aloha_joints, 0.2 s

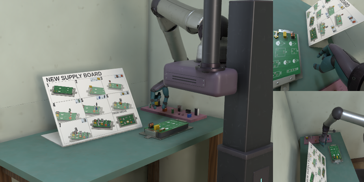R joints 9 74 -33 82 -97 -71 37, 517 -140 85, -6 5 -100, 46 89 1, 14, tips 15 26 125, 15 67 125, 6 43 74, -10 40 66, -21 39 60. Torso joints 865. Base. Camera -822 1010 513, 78 -59 -20, -60 -80 0
[0.150, 1.295, -0.582, 1.435, -1.698, -1.240, 0.641, 0.14, 0.015, 0.026, 0.125, 0.015, 0.067, 0.125, 0.006, 0.043, 0.074, -0.010, 0.040, 0.066, -0.021, 0.039, 0.060, 0.865, 0.000, 0.000, 0.000]

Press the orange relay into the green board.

[0.241, 1.330, -0.588, 1.324, -1.517, -1.088, 0.937, 0.14, 0.015, 0.026, 0.125, 0.015, 0.067, 0.125, 0.006, 0.043, 0.073, -0.010, 0.040, 0.066, -0.021, 0.039, 0.059, 0.865, 0.000, 0.000, 0.000]
